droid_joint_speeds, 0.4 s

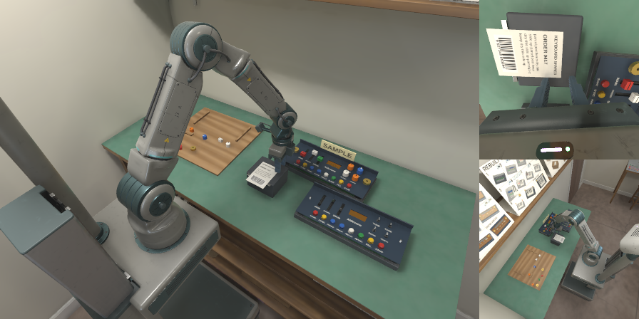R joints 3 33 -20 114 18 36 49, 496 -151 99, 0 0 -100, 99 11 0, 33. Torso joints 596. Base. Camera -138 -483 820, 56 46 -69, 59 -81 -6

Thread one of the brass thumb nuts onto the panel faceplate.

[-0.59, -0.14, 0.01, 0.26, -0.04, -0.12, 0.48, 0.70, 0.000, 0.000, 0.000, 0.000]
